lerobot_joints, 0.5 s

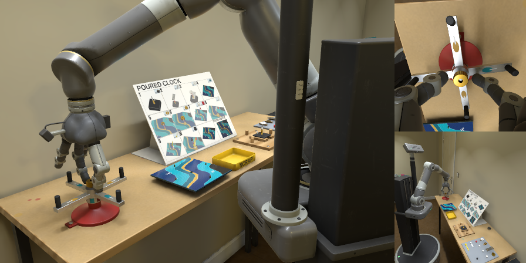R joints -71 24 4 95 -22 71 28, 216 535 959, 0 0 -100, 88 47 0, 42, tips 0 -34 176, 30 125 157, 0 32 178, -30 125 156. Torso joints 672. Base. Camera -596 473 1315, 92 -24 -30, -26 -97 -2
{"j1.pos": -70.8, "j2.pos": 24.4, "j3.pos": 3.8, "j4.pos": 95.0, "j5.pos": -21.6, "j6.pos": 71.4, "j7.pos": 27.5, "grip.pos": 28, "thumb_x.pos": 0.0, "thumb_y.pos": -34.1, "thumb_z.pos": 175.9, "index_x.pos": 30.3, "index_y.pos": 125.2, "index_z.pos": 156.5, "middle_x.pos": 0.0, "middle_y.pos": 31.6, "middle_z.pos": 177.8, "ring_x.pos": -30.3, "ring_y.pos": 125.2, "ring_z.pos": 156.4, "t1.pos": 672.1, "forward.pos": 0.0, "left.pos": 0.0, "turn_left.pos": 0.0}

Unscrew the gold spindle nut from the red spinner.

{"j1.pos": -81.0, "j2.pos": 24.6, "j3.pos": -9.2, "j4.pos": 95.0, "j5.pos": -15.5, "j6.pos": 71.5, "j7.pos": 83.0, "grip.pos": 28, "thumb_x.pos": 0.0, "thumb_y.pos": -34.2, "thumb_z.pos": 175.6, "index_x.pos": 30.3, "index_y.pos": 125.2, "index_z.pos": 156.5, "middle_x.pos": 0.0, "middle_y.pos": 31.7, "middle_z.pos": 177.3, "ring_x.pos": -30.3, "ring_y.pos": 125.6, "ring_z.pos": 156.0, "t1.pos": 671.7, "forward.pos": 0.0, "left.pos": 0.0, "turn_left.pos": 0.0}
